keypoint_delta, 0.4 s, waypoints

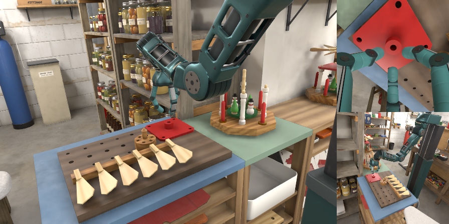R -19 307 818, 0 100 0, -61 0 -79, 34, tips 0 -25 152, 22 13 153, -22 12 153. Base. Camera 1213, -2 36 93, 100 6 0

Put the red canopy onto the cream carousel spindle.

R499506500503499504497499497t500499500i500500500m499501500 B500500500
